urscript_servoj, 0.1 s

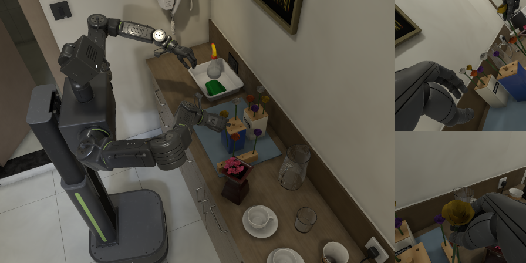R joints 118 29 -121 117 -136 67 -21, 568 -47 334, 45 49 -75, 77 -64 4, 1, tips 13 32 105, 20 45 105, 5 46 105, -8 34 53, -18 33 48. L joints 28 99 -38 114 150 -21 -62, 485 337 327, 39 -31 -87, -68 53 -50, 24, tips 12 -21 105, 20 -58 105, 5 -57 105, -8 -34 55, -18 -33 50. Torso joints 749. Base. Camera 347 -972 1394, 7 64 -76, 99 -16 -4
servoj([2.0509, 0.5073, -2.1070, 2.0501, -2.3671, 1.1653, -0.3657]) # right
rq_move(252) # right
set_thumb([0.013, 0.032, 0.105]) # right
set_index([0.020, 0.045, 0.105]) # right
set_middle([0.005, 0.046, 0.105]) # right
set_ring([-0.008, 0.034, 0.053]) # right
set_little([-0.018, 0.033, 0.048]) # right
servoj([0.4936, 1.7344, -0.6669, 1.9960, 2.6194, -0.3678, -1.0868]) # left
rq_move(180) # left
set_thumb([0.012, -0.021, 0.105]) # left
set_index([0.020, -0.058, 0.105]) # left
set_middle([0.005, -0.057, 0.105]) # left
set_ring([-0.008, -0.034, 0.055]) # left
set_little([-0.018, -0.033, 0.050]) # left
set_torso([0.749])
set_base([0.000, 0.000, 0.0000])

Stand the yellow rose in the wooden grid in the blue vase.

servoj([2.1199, 0.4722, -2.0712, 1.8868, -2.1834, 0.9414, -0.6696]) # right
rq_move(255) # right
set_thumb([0.013, 0.035, 0.104]) # right
set_index([0.020, 0.044, 0.105]) # right
set_middle([0.005, 0.045, 0.104]) # right
set_ring([-0.008, 0.035, 0.053]) # right
servoj([0.4914, 1.7332, -0.6646, 1.9949, 2.6165, -0.3684, -1.0844]) # left
set_index([0.020, -0.057, 0.105]) # left
